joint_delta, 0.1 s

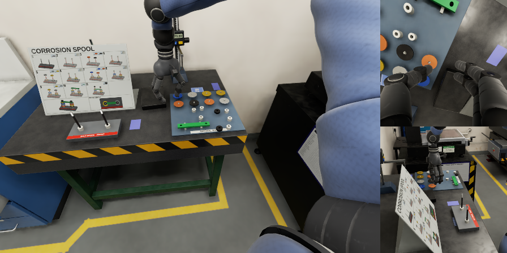R joints 125 30 -128 101 -66 25 62, 794 -201 87, 0 1 -100, -7 100 1, 51, tips 0 -37 176, 15 36 178, -15 36 178. Torso joints 511. Base. Camera 132 -36 531, 67 -27 -69, -38 -93 0

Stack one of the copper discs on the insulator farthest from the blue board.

R478530507493480472439499t500500500i500500500m500500500 T499 B500500500
